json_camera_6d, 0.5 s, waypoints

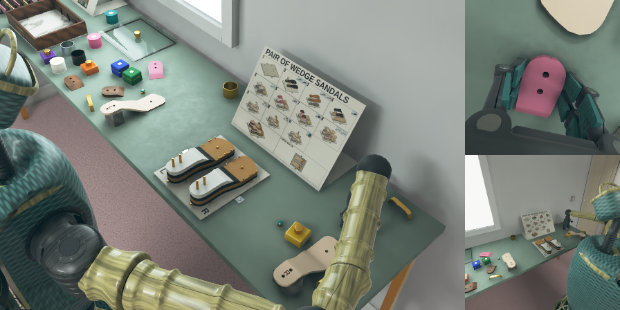R 356 206 1389, 0 71 70, -65 -53 54, 57. Base. Camera 1138, 0 -71 -70
{"arm": {"position": [0.356, 0.206, 1.389], "rotation": [-0.758, 0.455, -0.468, -0.652, -0.532, 0.540], "gripper": 0.057}, "base": [0.000, 0.000, 0.000]}

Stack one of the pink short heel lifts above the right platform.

{"arm": {"position": [0.351, 0.181, 1.365], "rotation": [-0.765, 0.449, -0.462, -0.644, -0.536, 0.546], "gripper": 0.046}, "base": [0.000, 0.000, 0.000]}
